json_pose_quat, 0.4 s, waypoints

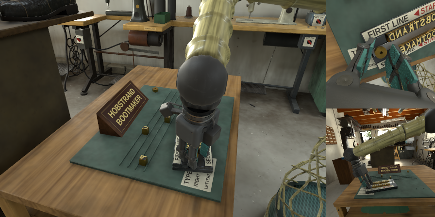R 618 301 60, 4 -29 -96, -51 -83 23, 34. Base. Camera 585 729 432, 22 -84 -50, -97 -25 0
{"arm": {"position": [0.618, 0.301, 0.060], "rotation": [0.138, 0.954, -0.262, 0.057], "gripper": 0.034}, "base": [0.000, 0.000, 0.000]}

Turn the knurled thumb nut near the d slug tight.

{"arm": {"position": [0.619, 0.301, 0.059], "rotation": [0.148, 0.978, 0.145, -0.006]}}
